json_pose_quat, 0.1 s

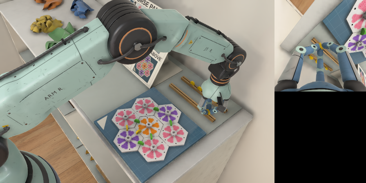R 619 -131 75, 0 1 -100, -32 95 1, 4, tips 0 -9 146, 13 7 146, -6 3 145. Base. Camera 74 -425 776, 41 54 -73, 79 -61 -1
{"arm": {"position": [0.619, -0.131, 0.075], "rotation": [0.001, -0.162, 0.987, 0.004], "gripper": 0.004, "thumb": [0.000, -0.009, 0.146], "index": [0.013, 0.007, 0.146], "middle": [-0.006, 0.003, 0.145]}, "base": [0.000, 0.000, 0.000]}

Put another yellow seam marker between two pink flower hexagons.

{"arm": {"position": [0.583, -0.128, 0.077], "rotation": [0.002, -0.040, 0.999, 0.010], "gripper": 0.000, "thumb": [0.000, -0.005, 0.144], "index": [0.007, 0.004, 0.143], "middle": [-0.001, 0.000, 0.142]}}
